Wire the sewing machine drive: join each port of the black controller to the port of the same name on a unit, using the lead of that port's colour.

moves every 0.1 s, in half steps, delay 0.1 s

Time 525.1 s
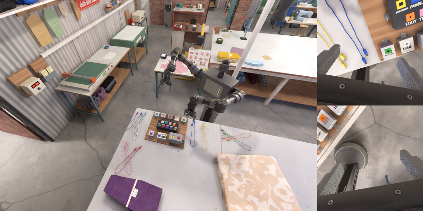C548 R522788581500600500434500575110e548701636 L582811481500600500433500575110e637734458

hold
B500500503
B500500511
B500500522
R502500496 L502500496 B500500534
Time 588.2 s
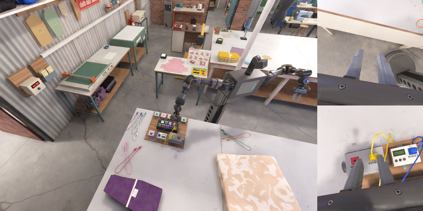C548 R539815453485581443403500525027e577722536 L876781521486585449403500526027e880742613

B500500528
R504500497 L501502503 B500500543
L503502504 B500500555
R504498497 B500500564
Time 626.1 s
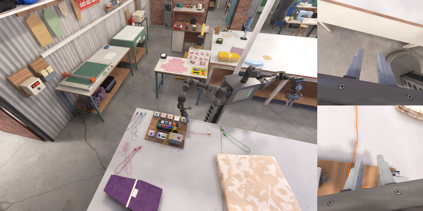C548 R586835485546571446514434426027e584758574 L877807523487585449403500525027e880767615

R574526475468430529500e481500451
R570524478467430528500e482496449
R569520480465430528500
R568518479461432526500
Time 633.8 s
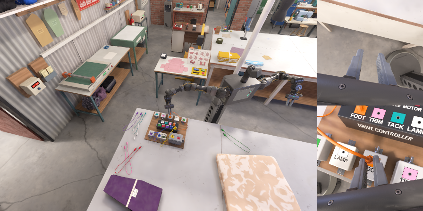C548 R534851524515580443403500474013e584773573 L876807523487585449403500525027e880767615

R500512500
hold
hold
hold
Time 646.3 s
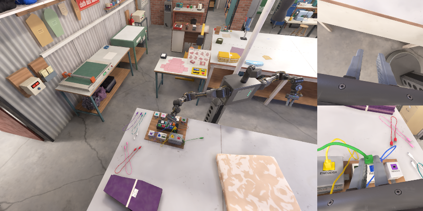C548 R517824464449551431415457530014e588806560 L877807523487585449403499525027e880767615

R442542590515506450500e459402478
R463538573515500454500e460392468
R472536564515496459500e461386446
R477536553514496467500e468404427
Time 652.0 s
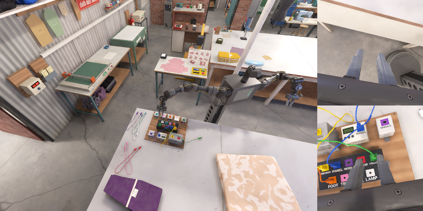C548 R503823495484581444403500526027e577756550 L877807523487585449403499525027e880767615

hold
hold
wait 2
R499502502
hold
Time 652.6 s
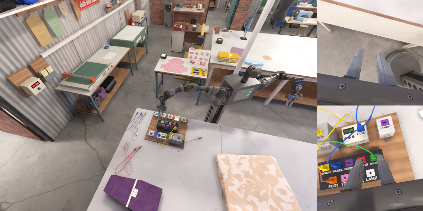C548 R502823495485581443403500526027e577756550 L877807523487585449403499525027e880767615

hold
hold
B500500495
B500500482
R498500504 B500500463
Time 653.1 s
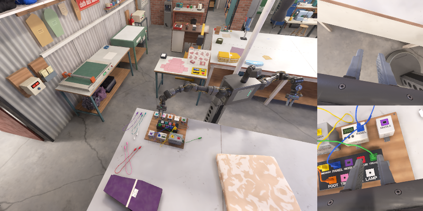C548 R502823496484581443404500526027e577756550 L877807522486585449403499525027e880767615

R499500506500502500500 L499500497 B500500447
R499500506 B500500439
R498500504 B500500439
L500500500 B500500444
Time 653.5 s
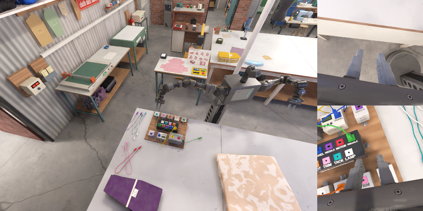C548 R494823529476581446408500540027e576756572 L868807502480585451407499538027e885767593

R501500498 B500500456
B500500474
R502498496 L502500501
R501498494 L503500504
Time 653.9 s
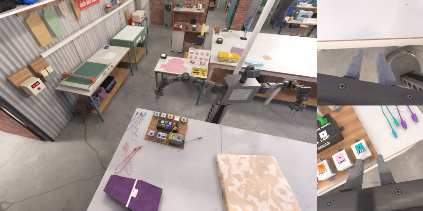C548 R491823561469581450415500552027e578756592 L858807484473585455413499550027e886767572

hold
hold
hold
R519504489499508488500
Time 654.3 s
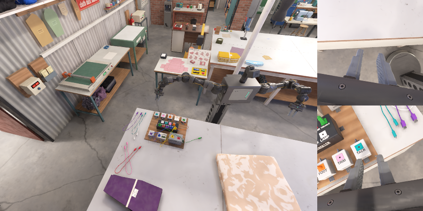C548 R491823560469581450415500552027e578756592 L859807485473585454413499550027e886767573

R542508476498518477500
R573514457497530461500
R597518444492538447500
R613522434486538440500
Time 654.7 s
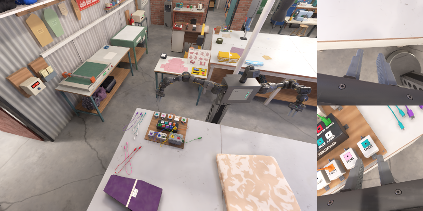C548 R498825555476584452422512561027e579755594 L858807485473585454413500550027e886767573

R622522430481536438500
R627522428482524440500
R628518426483510443500
R629516424487492447500
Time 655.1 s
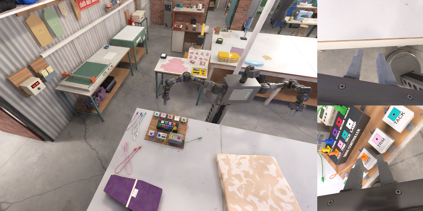C548 R521829542497584446449545573027e582761600 L858807485473585454413500550027e886767573

R627512423494480453500
R626512420500470458500e476494458
R625512418506466463500e471486444
R621516413514464471500e469478425
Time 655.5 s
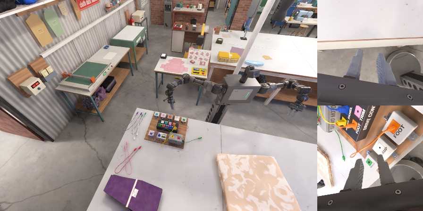C548 R546831527529578444460563567027e580765597 L858807485473585454413500550027e886767573

R619516408522464477500e461484410
R614520404528466482500e464488385
R607520400535470488500e463492367
R602524398537478491500e469510359
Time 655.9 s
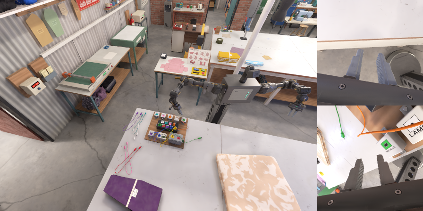C548 R569835510552577464455561565027e573762580 L858807485473585454413500550027e886767573

R601528395541486493500
R594528392542498496500
R591532388546508497500
R585534386546516497500
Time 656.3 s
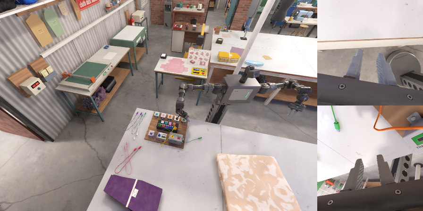C548 R588840489559580492450544575027e569766551 L858807485473585454413500550027e886767573

R584536385546522497500e536530331
R582538384546528495500e553514328
R578540387545528493500e573504329
R564558407537524493500e577514353
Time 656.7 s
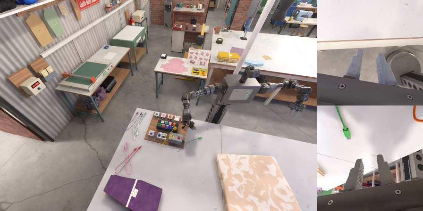C548 R605847467561579509463518591027e575772518 L858807484473585454413500550027e886767573

R544576430527518495500e577534384
R524574463514512498500e554544433
R509560486e530540465
R500534500e508520493
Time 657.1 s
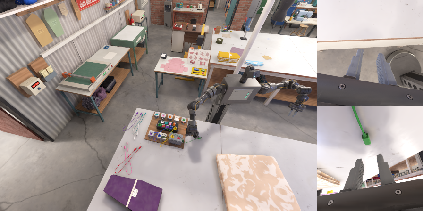C548 R615860452566573517475500597027e590777493 L859807484473585455413499550027e886767573

R498514504498500499500
R499502502
hold
hold
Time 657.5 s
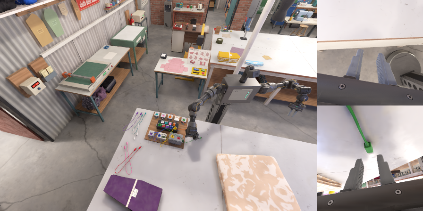C548 R615864452566573516476500597027e591779492 L858807485473585454413500550027e886767573

hold
R516516503500496500500
R530534507500494500500
R531546506500494500500
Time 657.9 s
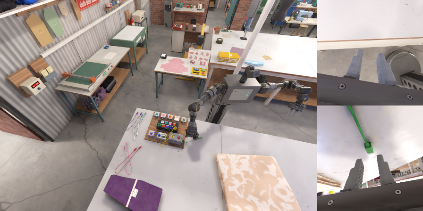C548 R616865452566573516475500597027e592780492 L858807485473585454413500550027e886767573

R519544502500496500473
R508530502
hold
hold
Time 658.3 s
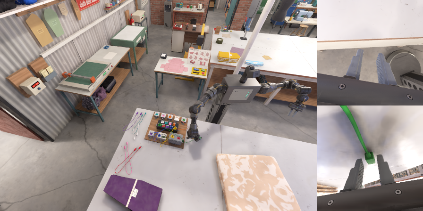C548 R620873453565573519472500596024e594785490 L859807484473585454413499550027e886767573

R500498500
hold
R501496498
R500476500
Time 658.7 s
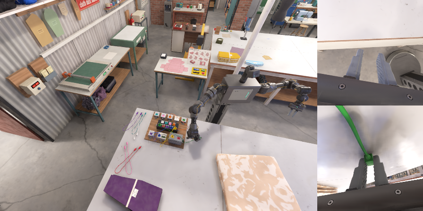C548 R620873453566573519472500596014e594785491 L858807485473585454413500550027e886767573

R496450503497496501500
R492416507486488507500
R488390516472478511500
R477372529454468518500e418414607
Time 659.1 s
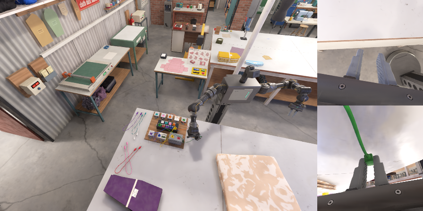C548 R620865453564575518469503595014e590780494 L858807484473585455413499550027e886767573

R467370542443460522500
R451382561435456525500
R438402579433456528500
R423432596437460530500
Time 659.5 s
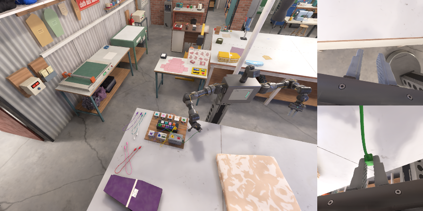C548 R613840461549587503445529579014e575765519 L859807485473585455413499550027e886766573

R414458606441466532500e475524701
R409488612446472534500e498530709
R409506612447476537500e521518716
R407520611448482544500e547510717
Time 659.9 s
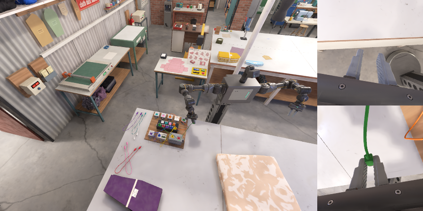C548 R597831480532591474422541547014e569768559 L858807485473585454413500550027e886767573

R408528609447486550500e575528715
R417536600450494558500e599554702
R431544589452500564500e624590678
R461564568462504557500e623600638
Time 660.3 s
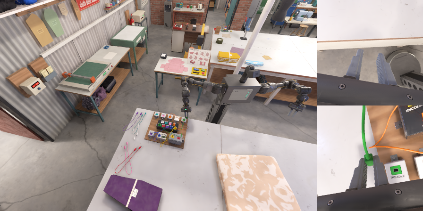C548 R580836501507584445407525526014e582773600 L858807485473585454413500550027e886767573

R493580543473504543500e603586591
R512576521487502523500e559550544
R518560509493500510500e526518519
R513532502
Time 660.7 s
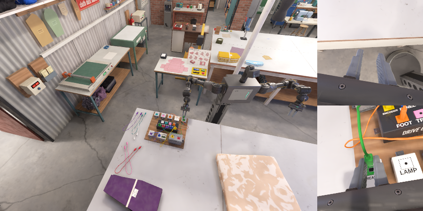C548 R576849511482569430403501526014e601789620 L859807485473585454413499550027e886767573

R506514501500500500500
hold
hold
hold
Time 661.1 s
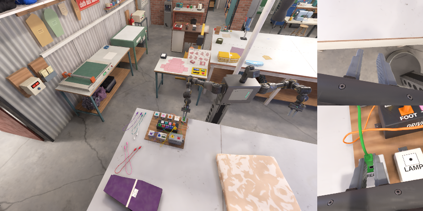C548 R577853512481568429403500526014e602789620 L858807485473585454413500550027e886767573

hold
hold
R498498499
hold
hold
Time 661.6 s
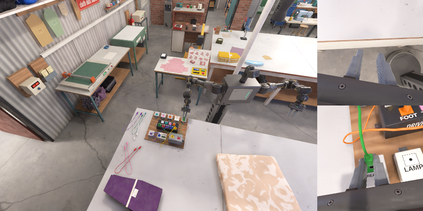C548 R577853511481568429403500526014e602789620 L858807485473585454413500550027e886767573

hold
R500502500
R502506501496500500500
R501510503493500501500e516516508
R501510503492500503500e517514510
R502510501492500503500e514512507
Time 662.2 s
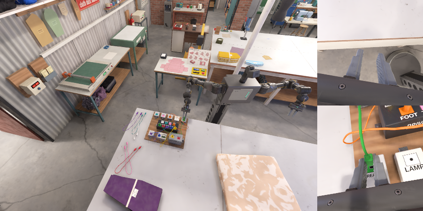C548 R577854512481567428403500526014e603791621 L858807485473585454413499550027e886767573

R502510501e509508504
R502512501e500500500
R500512500e491492496
R500512500e489490495
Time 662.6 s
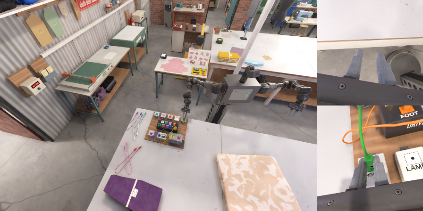C548 R578856512480564426403500526014e605792622 L859807485473585454413499550027e886767573

R500512500e489490495
R500512500e490492493
R500514500e490492493
R500514500e489494490
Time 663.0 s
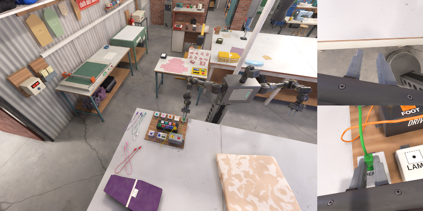C548 R578858512480563425403500526014e603790621 L859807485473585454413499550027e886767573

R500516500e488492492
R500520500e486492491
R500522500
R500524500
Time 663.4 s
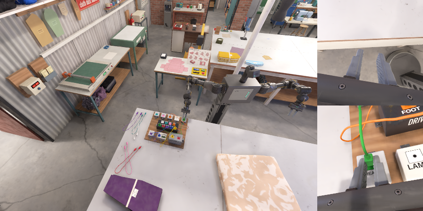C548 R578859512479562425403500526014e601788620 L859807485473585454413499550027e886767573

R500526500
R500526500
R500528500
hold
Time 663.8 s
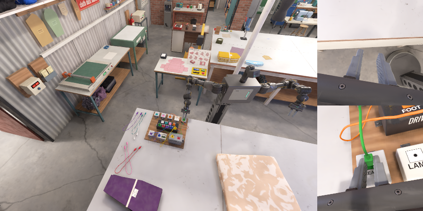C548 R578860512479562424403500526014e601789620 L859807485473585454413499550027e886767573

R500524500
R500518500
R500514500
R500508500
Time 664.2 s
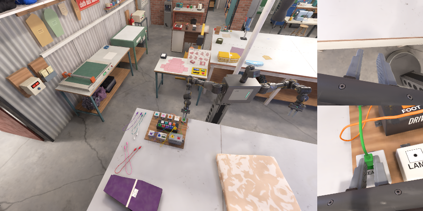C548 R578860512479562424403500526014e601789620 L859807485473585454413499550027e886767573

R500504500
R500500500
R500498500
hold
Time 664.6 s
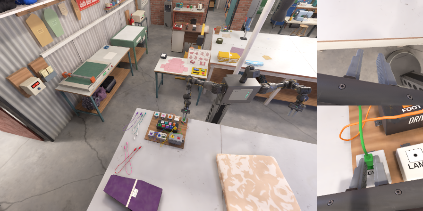C548 R578860512480563425403500526014e600787620 L859807485473585454413499550027e886767573

hold
R500500500500500500513
R501498503
R503486512e499474506
R503468526e496442509
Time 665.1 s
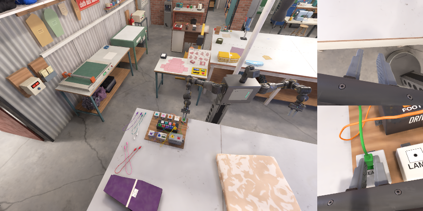C548 R578860512480564426403500526018e600787619 L858807485473585454413500550027e886767573

R496442531e486398507
R485420533e481368498 Le502500501
R468398525e485354489
R457390517e495356482
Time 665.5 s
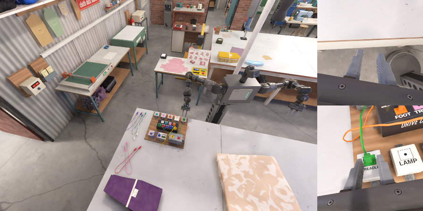C548 R577850518480564426403500526027e598769621 L858807485473585454413500550027e886767573

R454394513e505368480
R459406512e515396487
R470428508e518434495
R478450505e515460501
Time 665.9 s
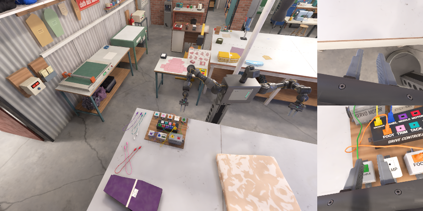C548 R569830521480564426403500526027e598743617 L858807484473585454413499550027e886767573

R487474505e509480500
hold
hold
hold
